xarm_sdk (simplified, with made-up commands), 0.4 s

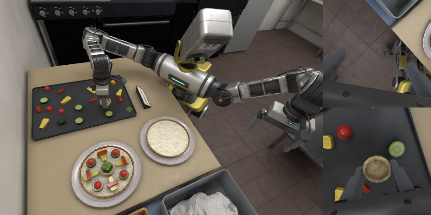R 394 -218 54, 0 0 -100, 74 67 0, 46. L 292 413 235, 0 0 -100, 0 -100 0, 110. Base. Camera 772 235 675, -61 -27 -74, -54 83 14
right.set_servo_cartesian([393.7, -217.8, 54.3, 180.0, 0.2, 132.3])
right.set_gripper_position(357)
left.set_servo_cartesian([291.6, 412.7, 234.8, -179.9, -0.1, 0.1])
left.set_gripper_position(850)
base.move(0.0, 0.0, 0.0)

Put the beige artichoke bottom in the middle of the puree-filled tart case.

right.set_servo_cartesian([382.5, -123.0, 74.2, 179.9, 0.3, 132.3])
right.set_gripper_position(350)
left.set_servo_cartesian([291.6, 412.9, 234.7, -179.9, -0.1, 0.1])
base.move(-0.1, 0.0, 0.0)
